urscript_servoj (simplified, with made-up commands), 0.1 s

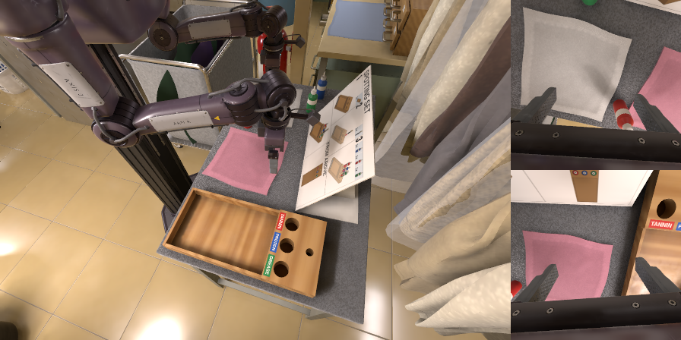R joints -4 -2 -9 104 -16 -101 24, 422 -138 180, 0 0 -100, 0 -100 0, 110. L joints -11 -5 8 108 -30 -98 21, 389 216 162, 0 0 -100, 0 -100 0, 110. Torso joints 945. Base. Camera 445 -550 701, -12 55 -83, 99 12 -6
right: servoj([-0.0639, -0.0402, -0.1532, 1.8066, -0.2713, -1.7555, 0.4177])
right: rq_move(0)
left: servoj([-0.1847, -0.0943, 0.1313, 1.8841, -0.5252, -1.7062, 0.3744])
left: rq_move(0)
set_torso([0.945])
set_base([0.000, 0.000, 0.0000])

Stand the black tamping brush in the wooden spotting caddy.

right: servoj([-0.0689, -0.0390, -0.1543, 1.8130, -0.2717, -1.7557, 0.4187])
left: servoj([-0.1902, -0.0952, 0.1313, 1.8907, -0.5262, -1.7056, 0.3748])
set_base([0.042, 0.004, -0.0828])
